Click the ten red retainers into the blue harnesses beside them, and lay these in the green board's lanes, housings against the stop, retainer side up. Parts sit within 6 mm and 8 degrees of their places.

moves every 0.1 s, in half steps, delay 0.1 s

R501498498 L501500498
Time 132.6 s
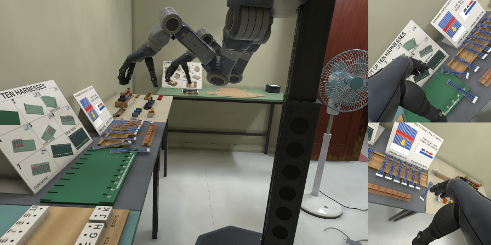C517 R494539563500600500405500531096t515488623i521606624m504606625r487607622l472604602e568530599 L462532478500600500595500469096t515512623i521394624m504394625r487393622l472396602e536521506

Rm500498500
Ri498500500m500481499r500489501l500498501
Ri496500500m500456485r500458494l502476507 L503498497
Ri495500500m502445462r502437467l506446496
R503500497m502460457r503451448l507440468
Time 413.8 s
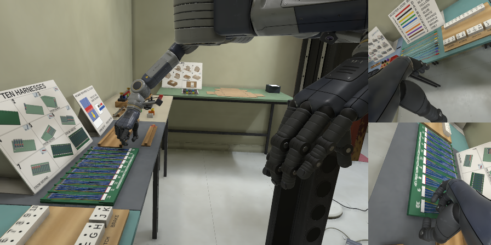C517 R450597494500600500458500409019t517523606i517572608m506543574r490540566l478539560e508492547 L542534325500600500594500533096t515512623i521394624m504394625r487393622l472396602e507487370

R521498576500536500500
R519498576502536501500
R519498577502536501500
R519498576500538500500
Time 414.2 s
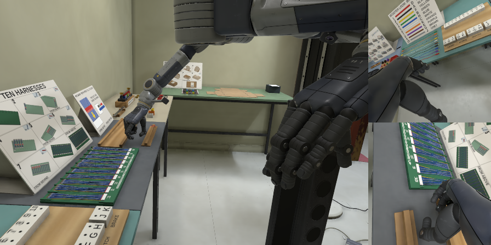C517 R453596511500600500434500424019t517523606i517571608m506543574r490540566l478539560e520490553 L543534326500600500594500533096t515512623i521394624m504394625r487393622l472396602e507487370

R519500576500538500500
R519500576500536500500
R520498578502536501500
R521498576500536500500
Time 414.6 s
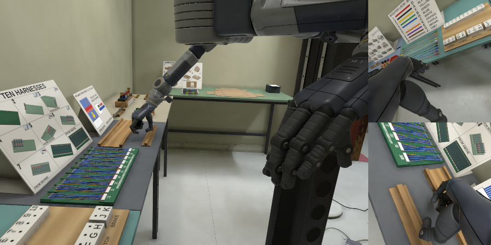C517 R456597528500600500416500446019t517523606i517571608m506543574r490540566l478539560e530489556 L542534326500600500594500533096t515512623i521394624m504394625r487393622l472396602e507487370

R519498576500536500500
R519498576502538501500
R519498576502538501500
R519498576500536500500
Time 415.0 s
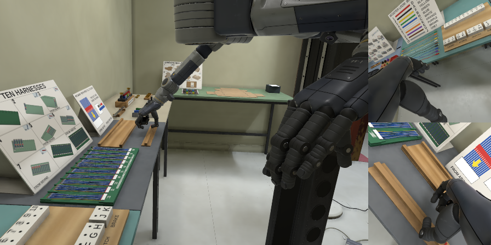C517 R460597546500600500404500472019t517523606i517571608m506543574r490540566l478539560e537488557 L542534326500600500594500533096t515512623i521394624m504394625r487393622l472396602e507487371

R518498573500534500500
R514502562502530501500
R513508543500522500500
R508508523500512500500
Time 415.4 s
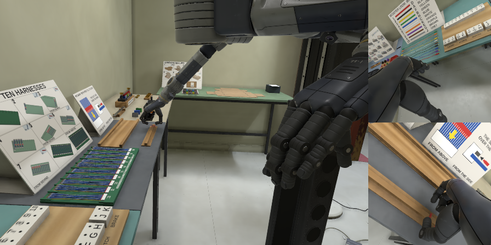C517 R463597560500600500400500496019t517523606i517571608m506543574r490540566l478539560e540488558 L543534326500600500594500533096t515512623i521394624m504394625r487393622l472396602e507487371

R504502509
hold
hold
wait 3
R503498497
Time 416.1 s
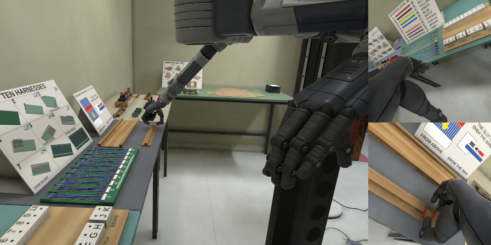C517 R463598562500600500400500499019t517523606i517571608m506543574r490540566l478539560e540489558 L542534326500600500594500533096t515512623i521394624m504394625r487393622l472396602e507487370

hold
hold
hold
R501504498
R501512498
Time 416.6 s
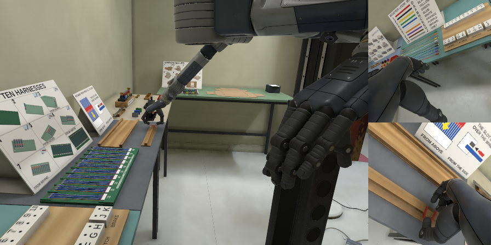C517 R463598562500600500400500499019t517523606i517571608m506543574r490540566l478539560e540489558 L542534326500600500594500533096t515512623i521394624m504394625r487393622l472396602e507487371

R501516498
R502512499
R502506499
hold
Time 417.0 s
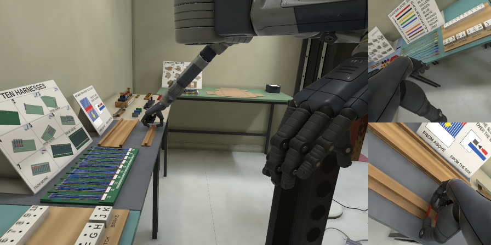C517 R463601562500600500400500499019t517523606i517571608m506543574r490540566l478539560e540492557 L542534326500600500594500533096t515512623i521394624m504394625r487393622l472396602e507487371

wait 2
Rt501505500i501495500
hold
Ri501495500
Rt500502500i500496500
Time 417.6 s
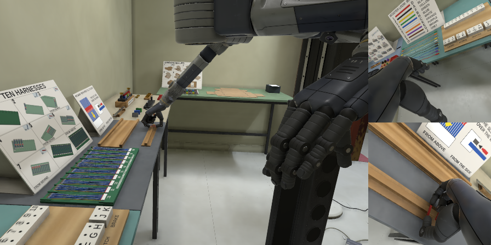C517 R463601562500600500400500499013t517527606i518566608m506543574r490540566l478539560e540492557 L542534326500600500594500533096t515512623i521394624m504394625r487393622l472396602e507487371

hold
Rt500497500i500500499r500500499l501500499
Rm500500499
Rt500500499i500498500
Rt500501500i500498500m500500498r500500499
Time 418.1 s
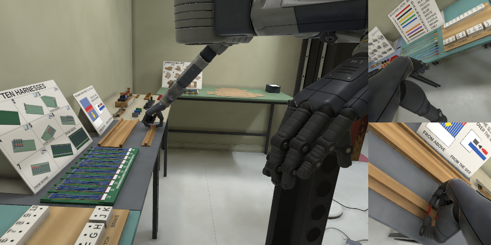C517 R463601562500600500400500499014t517525606i518565607m506543574r490540565l479539559e540492557 L542534326500600500594500533096t515512623i521394624m504394625r487393622l472396602e507487371

Rm500500499l500500499
Rm500500501r500500501l500500501
Rm500500501r499500500l500500501
Rl500501500
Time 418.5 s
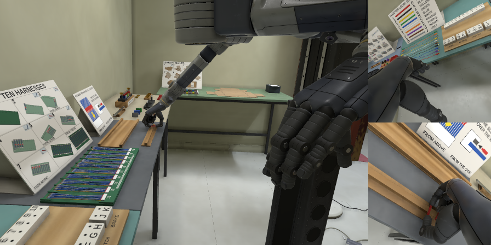C517 R463601562500600500400500499012t517526606i518564608m506543573r490540565l479539559e540492557 L542534326500600500594500533096t515512623i521394624m504394625r487393622l472396602e507487371

Rm500500499r500500499l500500499
Rl500500499
R502496499
R502494499
R501492496
R501484490500496500500
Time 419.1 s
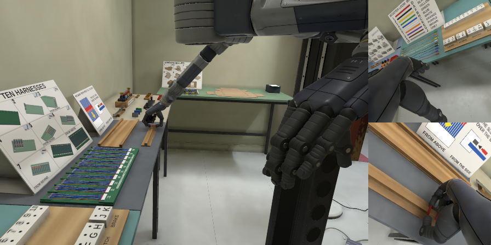C517 R463601562500600500400500499012t517526607i518564608m507543572r490540565l479539558e540491557 L542534326500600500594500533096t515512623i521394624m504394625r487393622l472396602e507487371

R497480479500488500500
R494486461500478500500
R488494445500470500500
R486498436500466500500
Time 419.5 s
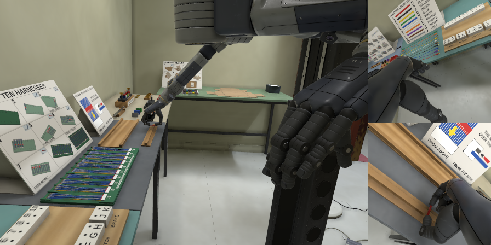C517 R462598556500600500401500487012t517526607i518564608m507543572r490540565l479539558e538489557 L543534326500600500594500533096t515512623i521394624m504394625r487393622l472396602e507487370

R486498430500464500500
R486498428499464502500
R486498430499464502500
R486498428498462499500
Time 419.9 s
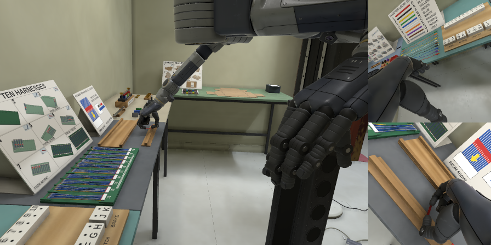C517 R459598541500600500408500461012t517526607i518564608m507543572r490540565l479539558e533490557 L542534326500600500594500533096t515512623i521394624m504394625r487393622l472396602e507487371

R486498430500462500500
R485498432500464500500
R488498430500464500500
R488498430500462500500
